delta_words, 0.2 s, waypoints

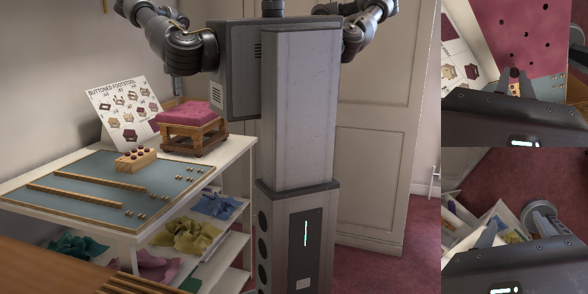R 400 322 1677, 0 100 0, 65 0 -76, 75. L -192 319 1627, 0 100 0, 56 0 -83, 20. Base. Camera 575, -1 33 94, 100 3 0

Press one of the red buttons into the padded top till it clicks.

R right 0 L right 1 down 2 away 4 tipaway 0 close 9
